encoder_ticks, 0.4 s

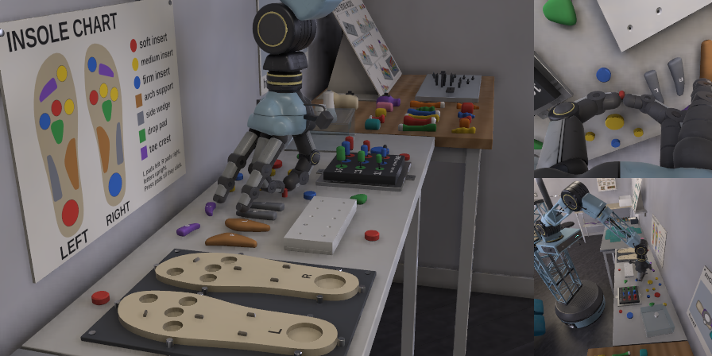R joints 15 59 18 81 -19 43 -73, 841 -34 816, 0 5 -100, 15 99 5, 3, tips 0 -16 158, 30 116 164, 0 11 160, -30 116 164. Torso joints 543. Base. Camera 154 814 1210, 61 -72 -32, -77 -64 -3
2220,2724,2258,2970,1833,2532,1218,3,0,-16,158,30,116,164,0,11,160,-30,116,164,543,0,0,2048

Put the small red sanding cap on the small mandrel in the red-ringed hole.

2281,2687,2297,2991,1804,2569,1079,1,0,-14,157,30,116,165,0,9,159,-30,116,164,543,0,0,2048
